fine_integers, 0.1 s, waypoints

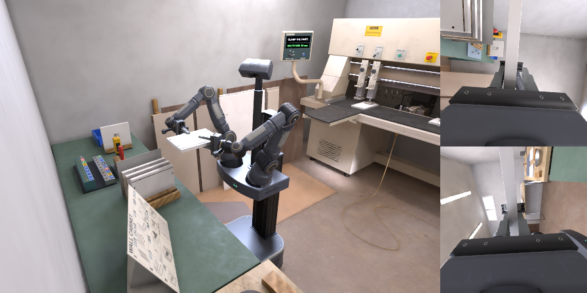R 421 -77 350, 2 100 0, 0 0 -100, 18. L 406 47 356, 42 -91 0, 0 0 100, 37. Base. Camera 1053 1188 946, -50 -75 -43, -83 56 -1
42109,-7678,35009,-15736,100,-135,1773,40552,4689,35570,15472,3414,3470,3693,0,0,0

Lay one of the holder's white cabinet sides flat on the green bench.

42078,-8212,35135,-15563,107,-179,101,40297,5151,35506,15446,3395,3471,3693,-2,-2,0
